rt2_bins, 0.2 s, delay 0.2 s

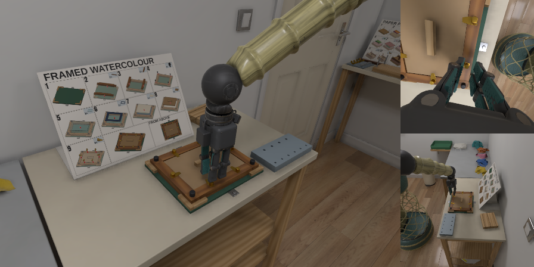R 655 -69 881, 0 0 -100, -99 16 0, 23. Camera 289 324 1316, 63 -58 -52, -65 -76 5

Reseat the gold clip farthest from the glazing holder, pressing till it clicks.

0 128 129 126 128 128 128 203
